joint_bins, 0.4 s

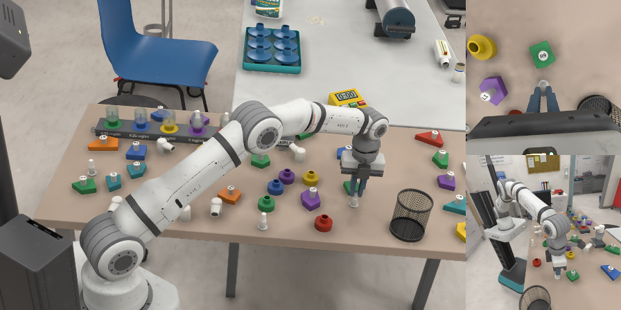R joints 26 55 56 0 69 -55, 696 -314 51, 0 0 -100, 48 -88 0, 11. Torso joints 555. Base. Camera -646 -695 1109, 70 41 -58, 54 -84 5

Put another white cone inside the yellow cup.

127 120 116 128 148 129 0 128 128 128 128
